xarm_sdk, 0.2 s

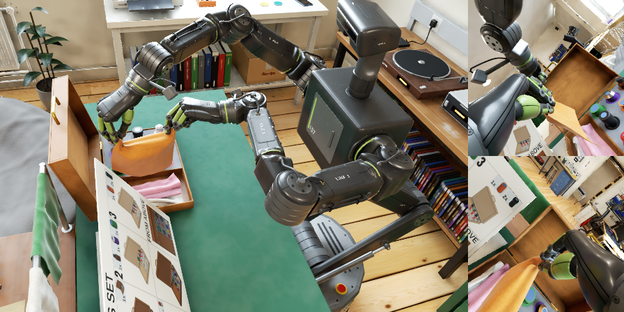R 669 -45 989, 14 2 -99, 93 34 14, 0, tips 16 42 125, 24 50 126, 6 49 126, -10 43 56, -22 41 51. L 530 -49 992, 70 0 -71, -68 27 -68, 0, tips 16 -43 126, 25 -51 126, 7 -50 127, -10 -43 56, -22 -42 51. Base. Camera 650 708 1635, -27 -67 -69, -95 30 8
right.set_servo_cartesian([669.1, -44.6, 989.1, 172.1, 1.8, 110.1])
right.set_gripper_position(0)
right.move_thumb(15.5, 42.0, 124.8)
right.move_index(24.4, 50.5, 125.8)
right.move_middle(6.4, 49.3, 125.5)
right.move_ring(-10.1, 42.6, 55.9)
right.move_little(-21.7, 41.4, 51.0)
left.set_servo_cartesian([530.1, -49.3, 991.8, -136.3, 10.9, -101.2])
left.set_gripper_position(0)
left.move_thumb(16.1, -43.4, 125.6)
left.move_index(25.1, -51.1, 126.0)
left.move_middle(6.6, -49.9, 127.0)
left.move_ring(-9.7, -42.9, 55.7)
left.move_little(-21.8, -41.7, 51.1)
base.move(0.0, 0.0, 0.0)

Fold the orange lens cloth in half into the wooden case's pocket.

right.set_servo_cartesian([667.4, -47.5, 976.9, 172.0, 1.9, 110.0])
right.move_thumb(16.9, 58.4, 118.5)
right.move_index(21.8, 42.2, 122.2)
right.move_middle(5.6, 42.4, 121.5)
right.move_ring(-9.8, 42.4, 55.8)
right.move_little(-21.0, 40.6, 51.8)
left.set_servo_cartesian([527.6, -51.4, 980.7, -136.2, 10.9, -101.2])
left.move_thumb(16.8, -62.5, 119.0)
left.move_index(22.0, -41.5, 122.4)
left.move_middle(5.1, -39.6, 120.8)
left.move_ring(-9.8, -43.2, 55.6)
left.move_little(-21.5, -41.7, 51.1)
base.move(-0.2, 0.1, 0.0)
